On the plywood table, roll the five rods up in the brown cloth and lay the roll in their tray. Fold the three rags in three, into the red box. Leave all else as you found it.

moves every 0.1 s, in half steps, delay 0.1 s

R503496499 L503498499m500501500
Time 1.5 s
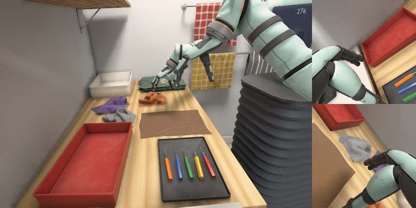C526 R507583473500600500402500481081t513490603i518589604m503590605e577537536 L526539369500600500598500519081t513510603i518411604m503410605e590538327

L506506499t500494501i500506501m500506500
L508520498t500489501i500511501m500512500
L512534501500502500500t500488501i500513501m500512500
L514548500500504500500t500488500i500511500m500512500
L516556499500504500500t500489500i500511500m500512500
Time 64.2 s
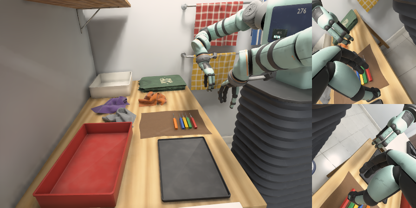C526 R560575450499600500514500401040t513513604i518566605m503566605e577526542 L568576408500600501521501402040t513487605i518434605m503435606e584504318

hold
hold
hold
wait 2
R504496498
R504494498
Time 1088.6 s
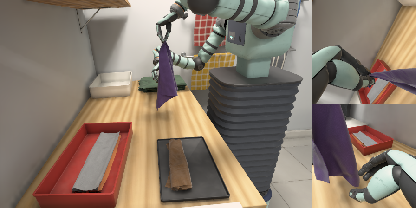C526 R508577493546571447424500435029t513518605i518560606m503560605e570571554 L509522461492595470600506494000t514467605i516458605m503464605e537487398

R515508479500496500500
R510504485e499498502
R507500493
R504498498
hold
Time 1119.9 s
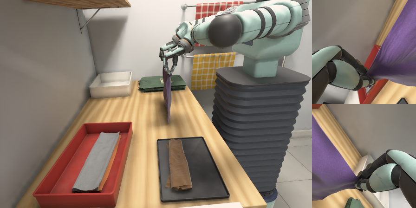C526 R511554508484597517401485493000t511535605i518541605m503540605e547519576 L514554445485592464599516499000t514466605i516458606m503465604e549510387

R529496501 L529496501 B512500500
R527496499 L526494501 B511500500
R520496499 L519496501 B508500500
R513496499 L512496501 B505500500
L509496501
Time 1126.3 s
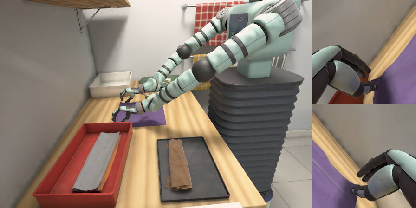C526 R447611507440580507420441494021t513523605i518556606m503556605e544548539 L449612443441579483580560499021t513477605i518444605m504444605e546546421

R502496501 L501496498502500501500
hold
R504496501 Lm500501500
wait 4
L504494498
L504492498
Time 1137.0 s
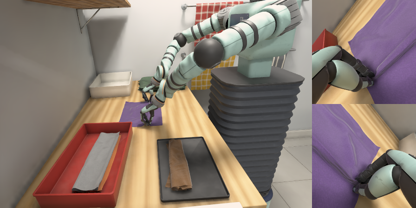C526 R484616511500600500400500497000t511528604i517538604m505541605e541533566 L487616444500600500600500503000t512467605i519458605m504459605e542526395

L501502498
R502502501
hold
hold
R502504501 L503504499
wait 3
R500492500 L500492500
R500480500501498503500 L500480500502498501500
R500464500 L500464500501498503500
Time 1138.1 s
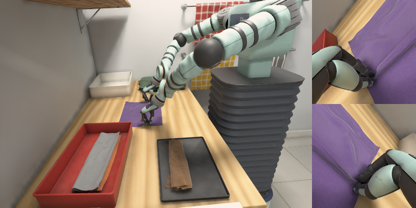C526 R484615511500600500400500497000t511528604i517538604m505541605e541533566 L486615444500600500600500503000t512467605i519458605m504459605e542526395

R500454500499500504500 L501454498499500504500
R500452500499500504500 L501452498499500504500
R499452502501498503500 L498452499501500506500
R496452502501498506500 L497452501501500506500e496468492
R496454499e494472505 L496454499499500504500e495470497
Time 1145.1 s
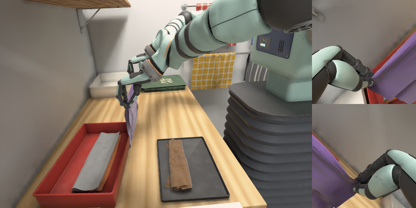C526 R475556440474597500403474497000t511528604i517538604m505541605e541503507 L477556373474597499597526503000t512467605i519458605m504459605e546493312

B500509500
B500508500
B500508500
B501508500
B501507500
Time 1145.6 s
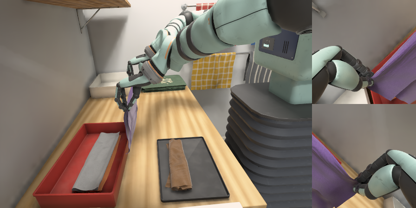C526 R475556435474597500403474497000t511528604i517538604m505541605e541503502 L477556368474597499597526503000t512467605i519458605m504459605e546493307

B500506500
B500505500
B500504500
B500503500
B500502500
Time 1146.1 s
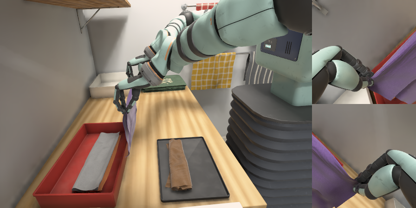C526 R475556431474597500403474497000t511528604i517538604m505541605e541503499 L477556364474597499597526503000t512467605i519458605m504459605e546493304

B500502500
hold
hold
hold
hold
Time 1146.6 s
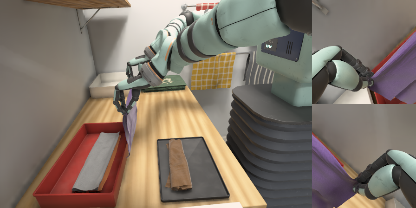C526 R475556431474597500403474497000t511528604i517538604m505541605e541503498 L477556364474597499597526503000t512467605i519458605m504459605e546493303

hold
hold
hold
hold
hold
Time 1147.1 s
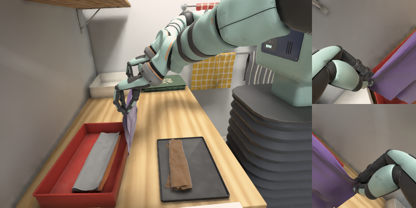C526 R475556431474597500403474497000t511528604i517538604m505541605e541503498 L477556364474597499597526503000t512467605i519458605m504459605e546493303

hold
hold
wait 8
R503496499 L503496499
hold
R503494499e497506501 L503494499e498506499
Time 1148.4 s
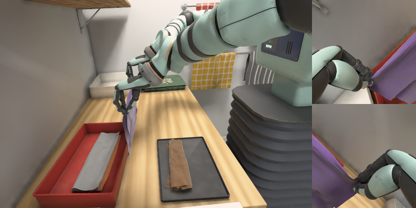C526 R475556431474597500403474497000t511528604i517538604m505541605e541503498 L477556364474597499597526503000t512467605i519458605m504459605e546493303

Re496510502 Le498508499
Re496512502 Le497512498
Re495510504 Le498512496
Re495514504 Le498514496
Re495516504 Le498516496
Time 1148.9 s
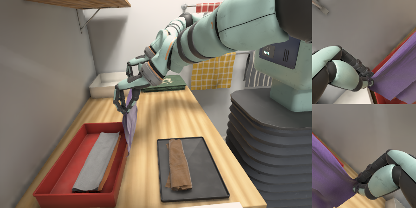C526 R475556431475597500403475497000t511528604i517538604m505541605e540506499 L477556364474597499597526503000t512467605i519458605m504459605e545495302

R502492501e495514504 L503492499e498514496
Re492518504 Le496518495
R503494499e492520504 Le496520495
Re492520504 Le496520495
Re492520504 Le496520495
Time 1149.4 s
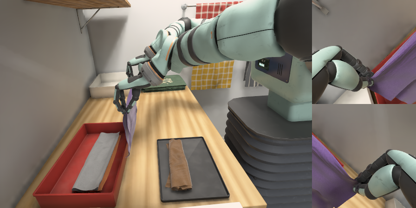C526 R475556431474597499403474497000t511528604i517538604m505541605e538510500 L477556364474597499597526503000t512467605i519458605m504459605e545500300

Re491522503 Le496522495
Re491524503 Le495524497
R503496499e491524503 L502496501e493526495
R502498501e491522503 L502498501e495526497
Re492520502 Le495522497
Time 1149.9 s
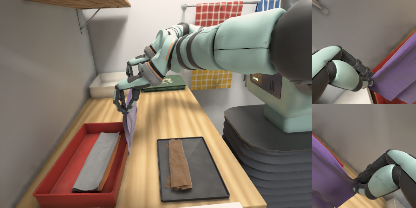C526 R475556431474597499403474497000t511528604i517538604m505541605e536516502 L477556364474597499597526503000t512467605i519458605m504459605e544506298

Re493518500 Le496518499
R503496499 L503496499
Re494510498 Le496510499
L503498499
hold
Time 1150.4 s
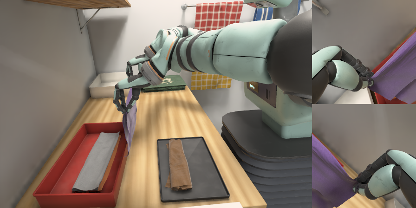C526 R475556431474597500403474497000t511528604i517538604m505541605e535519502 L477556364474597499597526503000t512467605i519458605m504459605e544509298

hold
hold
hold
hold
hold
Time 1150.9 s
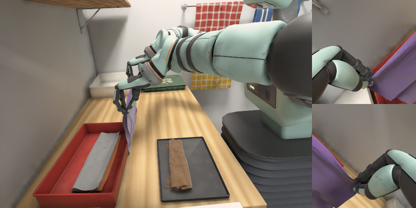C526 R475556431474597500403474497000t511528604i517538604m505541605e535520502 L477556364474597499597526503000t512467605i519458605m504459605e544510297

hold
hold
hold
hold
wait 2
R501498496 L496498495500502500500
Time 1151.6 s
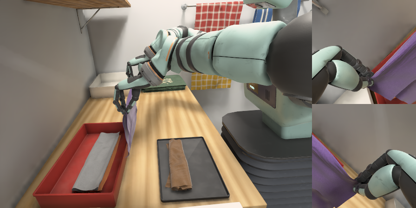C526 R475556431474597500403474497000t511528604i517538604m505541605e535520502 L477556364474597499597526503000t512467605i519458605m504459605e544510298

R498496489500502500500 L491496489
R494496484500506500500 L484496481500504500500
R490496479499506502500 L479496478500506500500
R489498478499504502500 L479498478499506502500
R486502481500504500500 L478502480501506503500
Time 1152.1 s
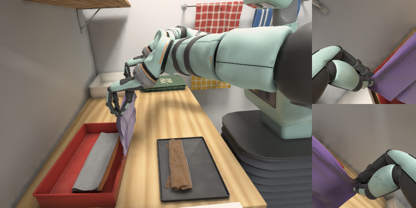C526 R473556427474597500403474501000t511528604i517538604m505541605e532520498 L473556360475597500597525499000t512467605i519458605m504459605e545511295

R484506481501502503500 L476504481
R483506483499502504500 L478506482501500503500
R481508485499500504500 L478510482499500504500
R479510485499500504500 L479510485499500504500
R477512487499500504500 L477512487499500504500
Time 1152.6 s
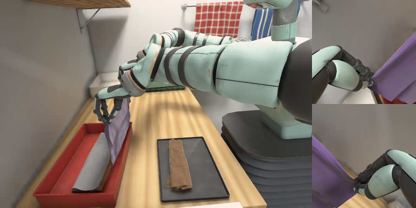C526 R467558422472596501404472502000t511528604i517538604m505541605e528522492 L466558355472596501596528497000t512467605i519458605m504459605e545515293

R479514488501500506500 L477514487501500506500
R481518489 L481516489501500506500
R482520490499500504500 L482518490499500504500
R484520491 L483522493499500504500
R485522494499500504500 L485522494
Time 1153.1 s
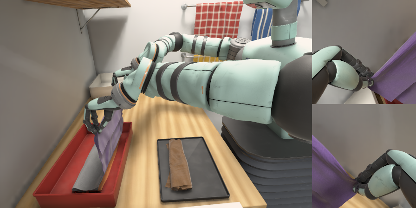C526 R461564418469595501405469503000t511528604i517538604m505541605e525526487 L459564351469595501595531497000t512467605i519458605m504459605e544519293

R485526497 L486524495501500503500
R488524499499500504500 L490524498499500504500
R494518498 L492520497
R497512498 L496510499501500503500
L500504500
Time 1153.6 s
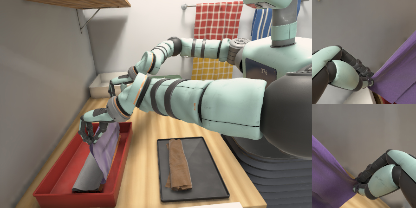C526 R457570417466594501406466503000t511528604i517538604m505541605e524531485 L455571350466594501594534497000t512467605i519458605m504459605e542524294

R502498501
L502496501
hold
hold
hold
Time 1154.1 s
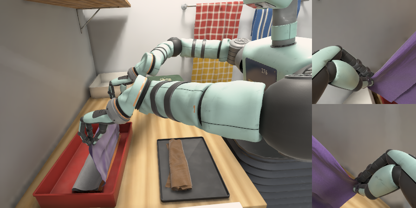C526 R457571417466594501406466503000t511528604i517538604m505541605e524532485 L455571350466594501594534497000t512467605i519458605m504459605e542525294

hold
R502496504
hold
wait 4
R497500501501500503500 L497498501
R489502502 L489502502501500503500
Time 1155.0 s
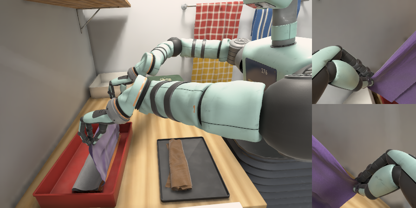C526 R456571417466594501406466503000t511528604i517538604m505541605e524532485 L455571350466594501594534497000t512467605i519458605m504459605e542525294

R482504502501500506500 L482504502499500504500
R477506501500500507500 L477506501499500504500e487506515
R477508501500498507500 L477508501501498506500
R479510502500498507500 L479508502500498507500
R481512504500500507500 L481512504500500507500
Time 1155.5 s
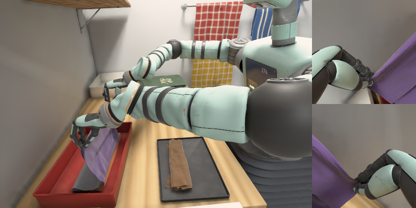C526 R450574417461592501408461502000t511528604i517538604m505541605e523534483 L448574350462593501593538498000t512467605i519458605m504459605e539527297

R481514504500500507500 L479514502500500507500
R480514501502500508500 L479514502500500510500
R482516502502500508500 L483516500500500510500
R483516503499500509500e496512488 L484516501500500507500
R483516503499500509500 L483516500500500507500
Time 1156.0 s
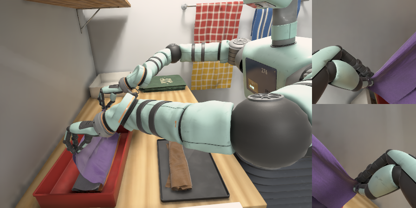C526 R444579418455589502411455502000t511528604i517538604m505541605e522539481 L442579351455590501590545498000t512467605i519458605m504459605e536533299

R483516503500500507500 L483516503500500507500
R482518502501500506500 L483520503500500507500
R483518500501500506500 L483518500500500507500
R484518501499500504500 L484518501501500506500
R484518501498500506500 L484516501501500506500
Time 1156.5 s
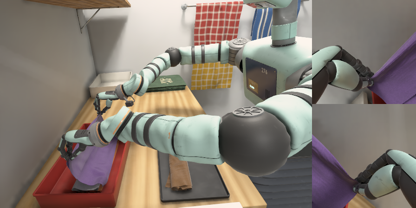C526 R438584418450587502413450502000t511528604i517538604m505541605e522543478 L436584351450587501587550498000t512467605i519458605m504459605e534539302

R483518503500500507500 L484518501499500504500
R485518504501500506500 L484518501499500504500
R484518501499500504500 L484518501501500506500
R484516501499500504500 L484518501500500507500
R484516501501500506500 L484516501
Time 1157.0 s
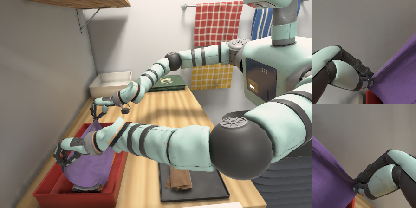C526 R432590418446584501416446502000t511528604i517538604m505541605e522548475 L431591351447585502584553498000t512467605i519458605m504459605e532545306

R489514502 L487512501499500504500
R493508503501500503500 L493506500
L499502502
R502496501499500502500
hold
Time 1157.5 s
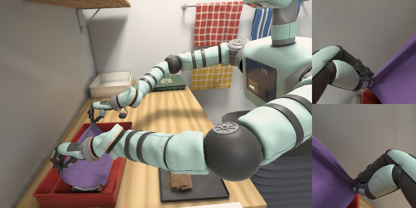C526 R429594418444583502417444502000t511528604i517538604m505541605e521551472 L428594351444583501583556498000t512467605i519458605m504459605e531549310

hold
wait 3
R509494501501500498500 L507492500e496490502
R516490501499500497500 L514488500499500497500e497484498
R522486500499500494500 L520486499499500494500
R523486502500500493500e500484507 L524486500500500493500
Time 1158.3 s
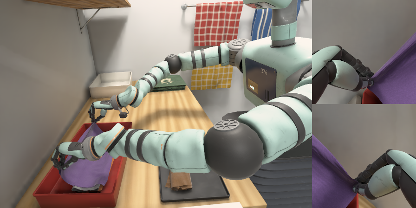C526 R431593418445583502417445502000t511528604i517538604m505541605e521550473 L429593351445584501584555498000t512467605i519458605m504459605e531547309

R526492501498500492500e500486507 L526490501500500493500
R527496499500500490500 L526494501500500493500
R526500501500500490500 L526498498500500490500
R527502499500500490500 L526502498500500490500
R527504499500500490500 L526506498500500490500
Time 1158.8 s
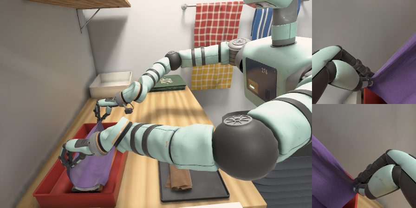C526 R437592418452588501413452502000t511528604i517538604m505541605e522547477 L436592351451587501587549498000t512467605i519458605m504459605e533543305

R524506500500500490500 L527508499500500490500
R522508500500500490500 L526508501500500490500
R522510500500500490500 L523508499500500490500
R522512500500500490500 L520510499500500490500
R520514499500500490500 L522512500500500490500
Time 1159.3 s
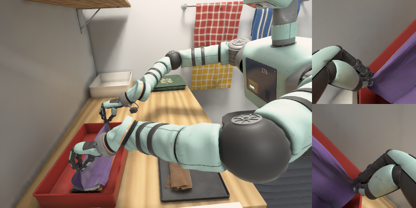C526 R444595418460592501408460502000t511528604i517538604m505541605e522547479 L442595351460591501591540498000t512467605i519458605m504459605e535542302

R520514499500500490500 L522514500500500490500
R519514501500500490500 L518516498500500490500
R516516501501500491500e498498496 L517516500500500490500
R514518500500500493500 L517516500500500490500
R514516500498500492500 L516516499498500492500
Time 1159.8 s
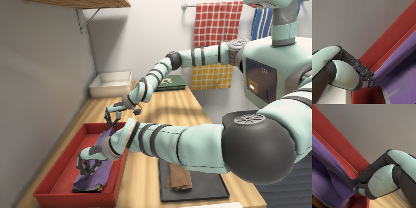C526 R449600417469595501405469502000t511528604i517538604m505541605e523548479 L447600350468595501595532498000t512467605i519458605m504459605e535541301

R514518500498500492500 L514518500500500493500t503479491e495500507
R514520500500500493500 L513520502500500493500
R513518499500500493500 L512518501500500493500
R510514500 L510514500499500494500
R507510500501500496500 L507508500499500497500
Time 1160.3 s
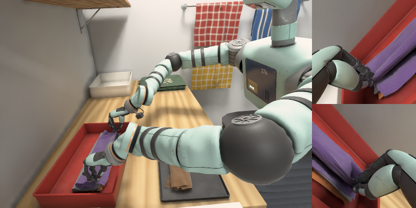C526 R452606417476597500403476503000t511528604i517538604m505541605e523550479 L451606350476597501597524498000t512467605i519458605m504459605e535542301

L504502501499500497500
R503498502 L504498501
hold
hold
hold
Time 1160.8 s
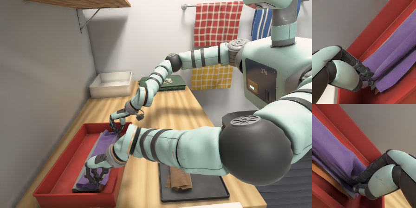C526 R453608417478597501403478503000t511528604i517538604m505541605e523550479 L452608350478598500597522498000t512467605i519458605m504459605e535542301

hold
R504496501 L504498501
R506496502499500497500 L506498502499500497500
R510498502499500494500 L509498501501500496500
R510498502499500494500 L510498502501500496500
R509496501499500494500 L509498501499500494500
R507496500 L507498500
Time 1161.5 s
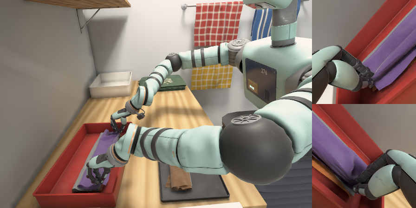C526 R455608417481598500402481503000t511528604i517538604m505541605e523550480 L453608351481598501598519498000t512467605i519458605m504459605e535541301

hold
hold
R503496502
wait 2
Rt503515495i499495497m499499498 L503494499501500498500t502486494i498508496m499502498
R502498501501498498500t502504499i500507501m499507500 Lt502499498i499496500m499493500
